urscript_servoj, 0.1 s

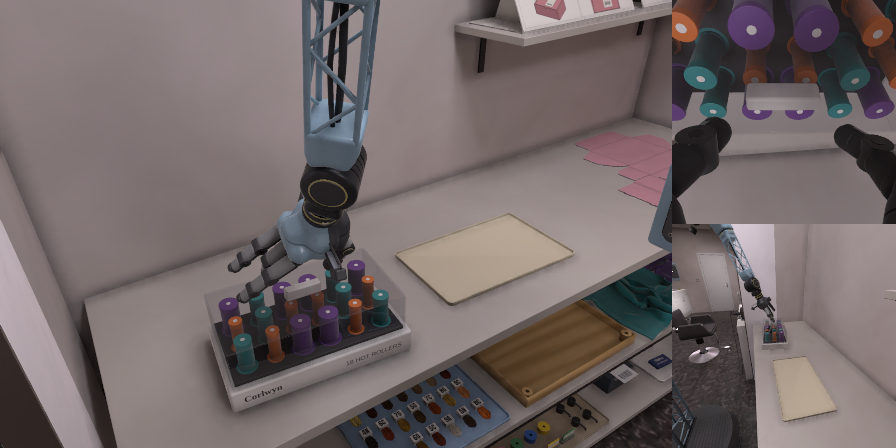R joints -54 63 -23 109 -1 -10 -34, 677 338 198, 48 1 -88, 13 99 8, 85, tips 0 -56 176, 30 117 163, 0 52 178, -30 117 164. Torso joints 875. Camera -17 663 750, 74 -43 -52, -53 -85 -5
servoj([-0.9398, 1.0934, -0.4019, 1.8976, -0.0209, -0.1785, -0.5853])
rq_move(113)
set_thumb([0.000, -0.056, 0.176])
set_index([0.030, 0.117, 0.163])
set_middle([0.000, 0.052, 0.178])
set_ring([-0.030, 0.117, 0.164])
set_torso([0.875])

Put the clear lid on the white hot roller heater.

servoj([-0.9514, 1.0189, -0.4129, 1.9516, -0.0347, -0.1569, -0.5929])
rq_move(114)
set_thumb([0.000, -0.055, 0.176])
set_index([0.030, 0.123, 0.158])
set_middle([0.000, 0.053, 0.178])
set_ring([-0.030, 0.124, 0.157])
